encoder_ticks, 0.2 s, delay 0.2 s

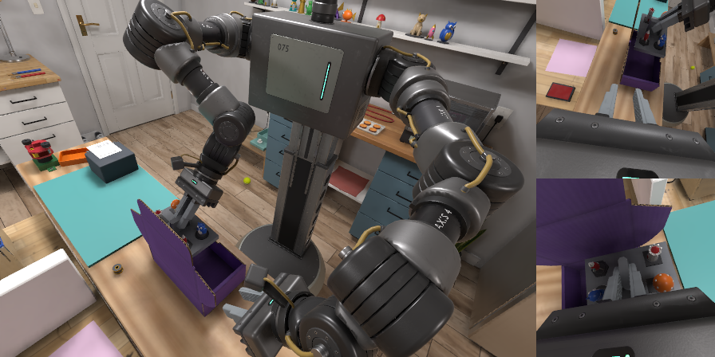R joints 101 -6 -126 107 -75 -35 36, 556 -61 1013, 66 -10 -75, -15 -99 0, 13. L joints 84 28 -86 49 -73 40 -160, 650 193 1068, -6 -72 -69, -99 10 -2, 28. Torso joints 843. Base. Camera 816 312 1510, -68 -37 -63, -54 83 9
3203,1975,616,3270,1197,1650,2460,13,3009,2367,1072,2606,1219,2500,223,28,843,0,0,2048

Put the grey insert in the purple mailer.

3174,1887,633,3119,1216,1694,2397,0,3076,2286,890,2522,1272,2609,222,28,843,0,0,2048
